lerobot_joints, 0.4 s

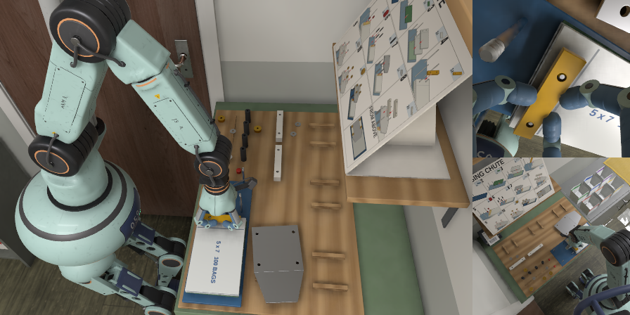R joints 6 17 131 -4 25 89, 332 -51 49, -2 -5 -100, -2 -100 5, 22, tips 0 -23 132, 14 9 132, -15 9 132. Torso joints 271. Base. Camera 482 -574 932, -12 64 -76, 99 11 -6
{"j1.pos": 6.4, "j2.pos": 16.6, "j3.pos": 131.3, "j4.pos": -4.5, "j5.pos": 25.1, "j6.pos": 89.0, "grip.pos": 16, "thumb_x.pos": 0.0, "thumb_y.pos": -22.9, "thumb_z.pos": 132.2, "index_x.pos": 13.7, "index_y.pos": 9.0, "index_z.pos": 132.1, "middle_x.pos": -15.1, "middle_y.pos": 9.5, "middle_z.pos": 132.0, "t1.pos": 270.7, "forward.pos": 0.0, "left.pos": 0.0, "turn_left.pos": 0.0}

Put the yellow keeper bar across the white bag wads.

{"j1.pos": 6.3, "j2.pos": 18.1, "j3.pos": 131.4, "j4.pos": -4.7, "j5.pos": 23.4, "j6.pos": 89.2, "grip.pos": 5, "thumb_x.pos": 0.0, "thumb_y.pos": -19.2, "thumb_z.pos": 130.6, "index_x.pos": 12.7, "index_y.pos": 5.9, "index_z.pos": 131.2, "middle_x.pos": -14.1, "middle_y.pos": 6.8, "middle_z.pos": 131.2, "t1.pos": 270.7, "forward.pos": 0.0, "left.pos": -0.1, "turn_left.pos": 0.0}
